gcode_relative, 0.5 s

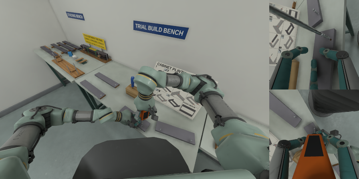R 348 -67 188, 0 -1 -100, 22 98 -1, 36, tips 0 -29 145, 27 14 145, -15 11 145. L 399 -55 38, 17 -80 -57, -91 10 -41, 37, tips 0 25 145, 24 -14 147, -22 -14 146. Base. Camera 105 -5 622, 70 -5 -71, -7 -100 0

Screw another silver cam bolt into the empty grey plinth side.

T1 G91 G1 X0.9 Y0.8 Z-4.7 A0.0 B0.0 C0.0 S21.2
T2 G91 G1 X0.0 Y0.0 Z0.0 A0.0 B0.0 C0.0 S47.2
T2 M100 (thumb) 0.0 3.6 1.5
T2 M100 (middle) -2.4 -0.6 0.5
